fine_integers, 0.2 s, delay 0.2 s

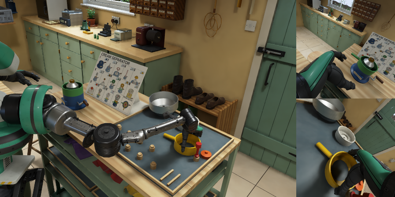R 132 -823 43, 0 -1 -100, 88 -48 1, 96, tips 16 -19 119, 21 115 120, 4 110 123, -12 106 121, -28 104 103. L 493 -13 172, 7 -81 -58, -100 -10 1, 86, tips 15 4 124, 24 -97 125, 6 -97 126, -10 -41 66, -22 -39 60. Base. Camera -787 -567 738, 89 -6 -45, -4 -100 5
13179,-82320,4325,26931,16037,12,9600,1569,-1866,11866,2116,11462,11965,386,10991,12293,-1232,10566,12139,-2775,10351,10271,49341,-1253,17206,17374,-15737,8941,8612,1524,388,12439,2375,-9711,12542,607,-9737,12557,-1009,-4059,6575,-2166,-3874,5993,0,0,0

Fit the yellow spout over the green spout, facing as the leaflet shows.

14511,-80370,9341,26561,16722,-54,9600,1399,-933,12208,2103,9990,12496,379,10417,12397,-1239,10597,12117,-2771,10341,10303,49366,-1293,17199,17377,-15738,8936,8634,1505,466,12442,2370,-9716,12539,586,-9755,12560,-1013,-4067,6582,-2141,-3867,5993,1,8,3
